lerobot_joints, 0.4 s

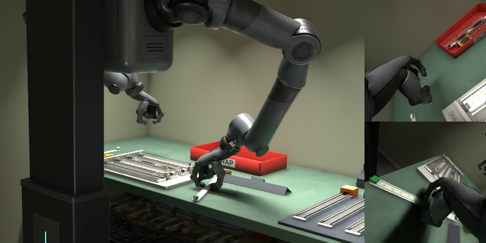R joints 62 48 -119 90 -28 18 69, 366 -68 865, 0 0 -100, -21 98 0, 5, tips 17 30 107, 25 59 108, 6 45 65, -13 42 58. L joints 35 84 -76 106 29 -24 67, 542 355 986, -1 -2 -100, -99 11 1, 14, tips 18 -25 108, 26 -67 109, 6 -44 74, -13 -40 66. Torso joints 856. Base. Camera -890 -1035 1331, 75 64 -16, 65 -76 2
{"right_j1.pos": 61.5, "right_j2.pos": 47.6, "right_j3.pos": -118.5, "right_j4.pos": 89.6, "right_j5.pos": -28.2, "right_j6.pos": 17.5, "right_j7.pos": 68.7, "right_grip.pos": 5, "right_thumb_x.pos": 17.3, "right_thumb_y.pos": 30.1, "right_thumb_z.pos": 107.5, "right_index_x.pos": 25.0, "right_index_y.pos": 58.6, "right_index_z.pos": 108.2, "right_middle_x.pos": 5.6, "right_middle_y.pos": 45.0, "right_middle_z.pos": 64.8, "right_ring_x.pos": -13.4, "right_ring_y.pos": 41.6, "right_ring_z.pos": 57.9, "left_j1.pos": 35.1, "left_j2.pos": 83.7, "left_j3.pos": -75.6, "left_j4.pos": 106.1, "left_j5.pos": 28.7, "left_j6.pos": -24.2, "left_j7.pos": 67.3, "left_grip.pos": 14, "left_thumb_x.pos": 17.6, "left_thumb_y.pos": -25.1, "left_thumb_z.pos": 108.1, "left_index_x.pos": 25.8, "left_index_y.pos": -67.2, "left_index_z.pos": 108.6, "left_middle_x.pos": 5.6, "left_middle_y.pos": -43.8, "left_middle_z.pos": 74.5, "left_ring_x.pos": -13.1, "left_ring_y.pos": -40.1, "left_ring_z.pos": 66.3, "t1.pos": 855.8, "forward.pos": 0.0, "left.pos": 0.0, "turn_left.pos": 0.0}

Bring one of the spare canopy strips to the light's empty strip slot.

{"right_j1.pos": 65.3, "right_j2.pos": 50.0, "right_j3.pos": -120.0, "right_j4.pos": 94.0, "right_j5.pos": -28.9, "right_j6.pos": 17.1, "right_j7.pos": 71.1, "right_grip.pos": 0, "right_thumb_x.pos": 18.1, "right_thumb_y.pos": 33.6, "right_thumb_z.pos": 106.4, "right_index_x.pos": 25.0, "right_index_y.pos": 54.8, "right_index_z.pos": 107.2, "right_middle_x.pos": 5.6, "right_middle_y.pos": 45.0, "right_middle_z.pos": 64.7, "right_ring_x.pos": -13.4, "right_ring_y.pos": 42.5, "right_ring_z.pos": 58.0, "left_j1.pos": 35.1, "left_j2.pos": 83.6, "left_j3.pos": -75.6, "left_j4.pos": 106.0, "left_j5.pos": 28.7, "left_j6.pos": -24.2, "left_j7.pos": 67.3, "left_grip.pos": 14, "left_thumb_x.pos": 17.6, "left_thumb_y.pos": -25.0, "left_thumb_z.pos": 108.1, "left_index_x.pos": 25.6, "left_index_y.pos": -66.6, "left_index_z.pos": 109.4, "left_middle_x.pos": 5.6, "left_middle_y.pos": -43.8, "left_middle_z.pos": 74.6, "left_ring_x.pos": -13.3, "left_ring_y.pos": -40.3, "left_ring_z.pos": 65.6, "t1.pos": 855.9, "forward.pos": 0.0, "left.pos": 0.0, "turn_left.pos": 0.0}
